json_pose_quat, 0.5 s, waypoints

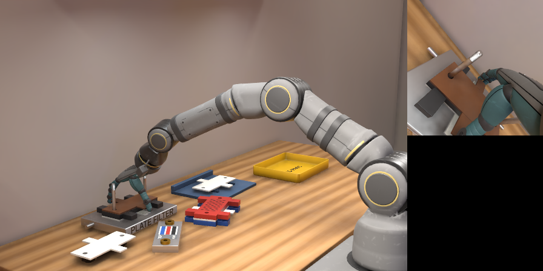R 686 42 838, 2 -5 -100, 100 5 1, 81, tips 13 -23 96, 18 98 99, 3 99 99. Base. Camera -313 1111 1337, 57 -79 -22, -81 -59 0
{"arm": {"position": [0.686, 0.042, 0.838], "rotation": [0.024, 0.691, 0.723, -0.013], "gripper": 0.081, "thumb": [0.013, -0.023, 0.096], "index": [0.018, 0.098, 0.099], "middle": [0.003, 0.099, 0.099]}, "base": [0.000, 0.000, 0.000]}

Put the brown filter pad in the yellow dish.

{"arm": {"position": [0.685, 0.043, 0.846], "thumb": [0.013, -0.016, 0.100], "index": [0.018, 0.090, 0.102], "middle": [0.003, 0.094, 0.101]}}
